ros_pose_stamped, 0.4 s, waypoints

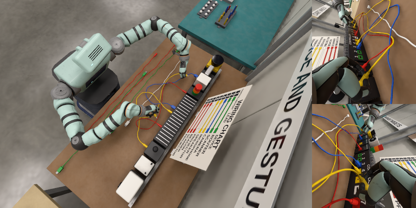R 638 11 102, 43 5 -90, 37 90 22, 1, tips 15 29 89, 15 48 91, 5 38 53. L 634 356 91, 40 14 -91, -36 93 -1, 1, tips 14 -29 89, 16 -48 91, 6 -38 53. Base. Camera 777 -259 1025, -17 33 -93, 81 59 6
right_pose: {position: {x: 0.6377, y: 0.0115, z: 0.1015}, orientation: {x: 0.208, y: 0.953, z: 0.070, w: 0.209}}
right_gripper: {position: 0.0015}
right_thumb: {thumb_x: 0.0146, thumb_y: 0.0288, thumb_z: 0.0893}
right_index: {index_x: 0.0153, index_y: 0.0481, index_z: 0.0912}
right_middle: {middle_x: 0.0053, middle_y: 0.0375, middle_z: 0.0530}
left_pose: {position: {x: 0.6341, y: 0.3562, z: 0.0911}, orientation: {x: -0.178, y: 0.960, z: 0.035, w: 0.213}}
left_gripper: {position: 0.0015}
left_thumb: {thumb_x: 0.0142, thumb_y: -0.0290, thumb_z: 0.0894}
left_index: {index_x: 0.0165, index_y: -0.0479, index_z: 0.0914}
left_middle: {middle_x: 0.0056, middle_y: -0.0382, middle_z: 0.0529}
base: {forward: 0.0000, left: 0.0000, turn_left: 0.000}

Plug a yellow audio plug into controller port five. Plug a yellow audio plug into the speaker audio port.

right_pose: {position: {x: 0.6638, y: 0.0675, z: 0.0835}, orientation: {x: 0.051, y: 0.966, z: 0.137, w: 0.212}}
right_gripper: {position: 0.0004}
right_thumb: {thumb_x: 0.0164, thumb_y: 0.0436, thumb_z: 0.0814}
right_index: {index_x: 0.0183, index_y: 0.0341, index_z: 0.0813}
right_middle: {middle_x: 0.0053, middle_y: 0.0376, middle_z: 0.0530}
left_pose: {position: {x: 0.6597, y: 0.3550, z: 0.0671}, orientation: {x: -0.026, y: 0.976, z: 0.004, w: 0.216}}
left_gripper: {position: 0.0002}
left_thumb: {thumb_x: 0.0166, thumb_y: -0.0434, thumb_z: 0.0823}
left_index: {index_x: 0.0180, index_y: -0.0339, index_z: 0.0822}
left_middle: {middle_x: 0.0056, middle_y: -0.0373, middle_z: 0.0529}
base: {forward: 0.0000, left: -0.0004, turn_left: 0.000}
